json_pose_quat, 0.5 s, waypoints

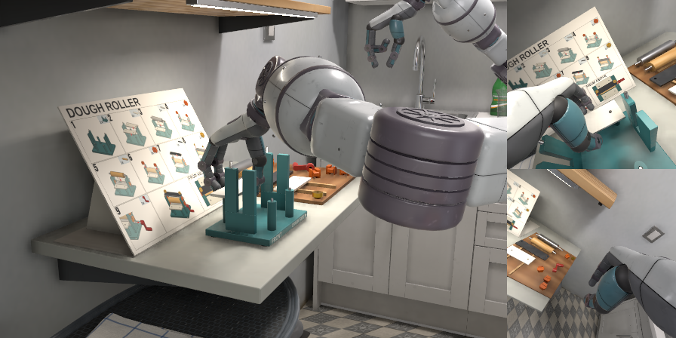R 600 -348 1191, 0 0 -100, 100 0 0, 9, tips 21 37 153, 23 79 155, 9 55 93. L 750 263 958, 4 -10 -99, -100 1 -5, 58, tips 21 -18 153, 29 -97 154, 5 -97 154. Base. Camera 235 1229 1249, 43 -87 -23, -90 -44 0
{"right": {"position": [0.600, -0.348, 1.191], "rotation": [0.000, -0.707, -0.707, 0.000], "gripper": 0.009, "thumb": [0.021, 0.037, 0.153], "index": [0.023, 0.079, 0.155], "middle": [0.009, 0.055, 0.093]}, "left": {"position": [0.750, 0.263, 0.958], "rotation": [0.018, 0.701, -0.711, 0.049], "gripper": 0.058, "thumb": [0.021, -0.018, 0.153], "index": [0.029, -0.097, 0.154], "middle": [0.005, -0.097, 0.154]}, "base": [0.000, 0.000, 0.000]}

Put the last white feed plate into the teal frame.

{"right": {"middle": [0.009, 0.054, 0.092]}, "left": {"position": [0.750, 0.246, 1.023], "rotation": [0.016, 0.701, -0.711, 0.044], "gripper": 0.059, "index": [0.030, -0.098, 0.154], "middle": [0.005, -0.098, 0.154]}}
